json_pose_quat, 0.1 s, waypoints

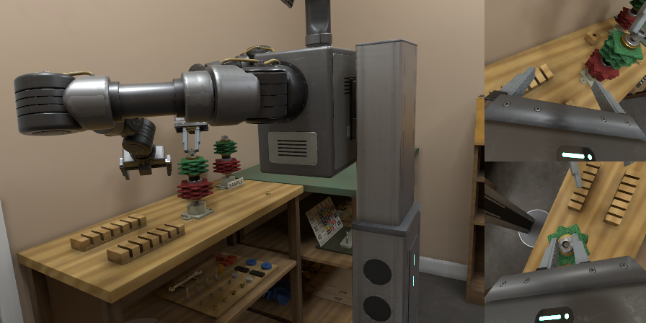R 520 -34 233, -32 48 -82, 84 55 0, 26. L 531 156 189, 55 -57 -62, -72 -69 0, 110. Base. Camera -313 910 418, 55 -82 -19, -84 -55 -6
{"right": {"position": [0.520, -0.034, 0.233], "rotation": [0.266, -0.453, -0.839, -0.142], "gripper": 0.026}, "left": {"position": [0.531, 0.156, 0.189], "rotation": [0.171, 0.828, -0.352, 0.403], "gripper": 0.110}, "base": [0.000, 0.000, 0.000]}

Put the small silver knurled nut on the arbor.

{"right": {"rotation": [0.264, -0.458, -0.837, -0.142], "gripper": 0.049}, "left": {"position": [0.530, 0.155, 0.189], "rotation": [0.175, 0.828, -0.347, 0.404]}}
